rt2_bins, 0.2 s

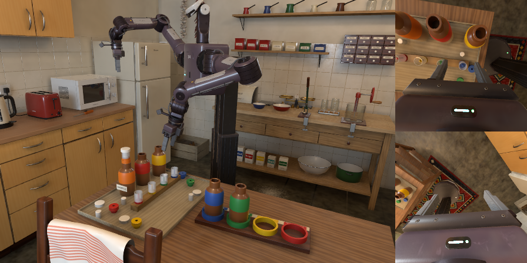R 488 -338 494, 0 0 -100, 0 -100 0, 110. L 320 293 191, 20 -21 -96, -71 -70 0, 64. Base. Camera 613 1502 646, -33 -90 -29, -94 33 3

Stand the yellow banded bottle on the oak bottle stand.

0 128 128 128 128 128 128 0 133 110 128 127 128 101 106 128 128 128
